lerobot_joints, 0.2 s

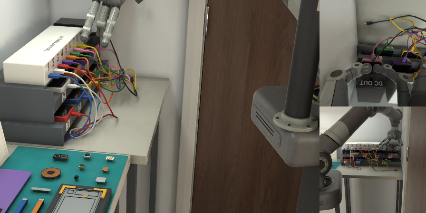R joints -28 47 26 61 -34 77 -139, 583 518 1004, 4 21 -98, -97 23 1, 2, tips 0 -15 158, 30 126 156, 0 11 161, -30 126 155. Torso joints 708. Base. Camera -944 607 1415, 90 -17 -39, -17 -99 4
{"j1.pos": -28.5, "j2.pos": 46.7, "j3.pos": 25.9, "j4.pos": 61.2, "j5.pos": -34.4, "j6.pos": 76.8, "j7.pos": -138.6, "grip.pos": 1, "thumb_x.pos": 0.0, "thumb_y.pos": -14.6, "thumb_z.pos": 158.4, "index_x.pos": 30.3, "index_y.pos": 125.6, "index_z.pos": 156.0, "middle_x.pos": 0.0, "middle_y.pos": 10.6, "middle_z.pos": 161.4, "ring_x.pos": -30.3, "ring_y.pos": 126.0, "ring_z.pos": 155.0, "t1.pos": 708.5, "forward.pos": 0.0, "left.pos": 0.0, "turn_left.pos": 0.0}

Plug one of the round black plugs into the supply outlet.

{"j1.pos": -24.0, "j2.pos": 44.2, "j3.pos": 29.2, "j4.pos": 68.1, "j5.pos": -29.3, "j6.pos": 66.7, "j7.pos": -136.6, "grip.pos": 0, "thumb_x.pos": 0.0, "thumb_y.pos": 0.1, "thumb_z.pos": 149.1, "index_x.pos": 30.3, "index_y.pos": 125.9, "index_z.pos": 155.7, "middle_x.pos": 0.0, "middle_y.pos": -14.4, "middle_z.pos": 144.2, "ring_x.pos": -30.3, "ring_y.pos": 126.1, "ring_z.pos": 154.9, "t1.pos": 708.5, "forward.pos": 0.0, "left.pos": 0.0, "turn_left.pos": 0.0}
